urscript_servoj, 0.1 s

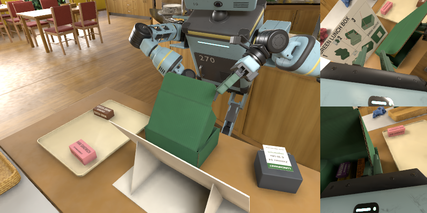R joints 130 9 -124 114 -159 90 127, 568 -27 913, 94 -2 -34, -2 -100 -2, 2. L joints 109 58 -55 112 -100 70 -18, 581 228 1090, 62 -42 -66, -78 -44 -45, 37. Torso joints 376. Base. Camera 1167 446 1419, -65 -53 -54, -61 79 -3
servoj([2.2691, 0.1576, -2.1589, 1.9894, -2.7799, 1.5703, 2.2120]) # right
rq_move(250) # right
servoj([1.9038, 1.0126, -0.9632, 1.9623, -1.7533, 1.2183, -0.3174]) # left
rq_move(170) # left
set_torso([0.376])
set_base([0.000, 0.000, 0.0000])

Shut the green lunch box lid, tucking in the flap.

servoj([2.2692, 0.1619, -2.1554, 1.9892, -2.7704, 1.5474, 2.2044]) # right
rq_move(255) # right
servoj([1.9446, 0.9280, -0.9745, 1.8909, -1.7088, 1.2646, -0.4789]) # left
rq_move(156) # left
set_base([0.000, 0.000, 0.0002])
